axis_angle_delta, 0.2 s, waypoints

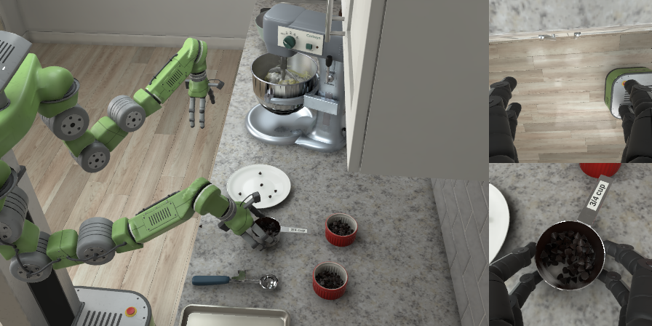R 690 -2 31, 57 27 -78, 44 -90 0, 74, tips 18 -46 146, 18 45 146, -18 37 146, -18 -38 147. L 417 551 32, 3 1 -100, -9 -100 -2, 126, tips 18 74 147, 18 -74 147, -18 -74 147, -18 74 147. Camera 793 -962 1136, -11 74 -66, 99 12 -3

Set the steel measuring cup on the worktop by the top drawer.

right position: 0.0 0.0 -0.2; gripper: 6.0; thumb: 0.0 1.3 -0.1; index: 0.0 -1.7 -0.2; middle: 0.0 -1.8 -0.3; ring: 0.0 1.6 -0.3
left position: 0.0 -0.1 0.0; rotation: -0.28 0.35 -0.89 0.6
